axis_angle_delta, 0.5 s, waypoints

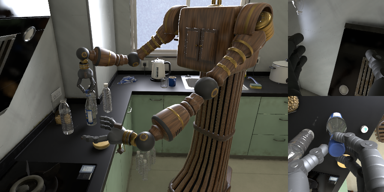R 555 -533 250, 0 0 -100, -92 39 0, 27, tips 0 -22 144, 23 4 145, 0 22 147, -23 4 145. L 740 -87 246, 46 -89 0, 89 46 0, 112, tips 0 65 145, 23 -64 147, 0 -64 147, -23 -64 147. Camera 1058 611 714, -60 -70 -39, -76 65 -1

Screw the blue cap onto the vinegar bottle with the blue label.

right position: 0.0 0.0 -1.3; gripper: 1.1; thumb: 0.0 0.7 -0.2; index: 0.0 -0.1 0.0; middle: 0.0 -1.1 -0.3; ring: 0.0 -0.1 0.0
left position: 0.0 0.0 -0.1; rotation: 0.20 0.53 0.82 0.1; gripper: 11.2; thumb: 0.0 0.0 0.0; index: 0.0 0.0 0.0; middle: 0.0 0.0 0.0; ring: 0.0 0.0 0.0
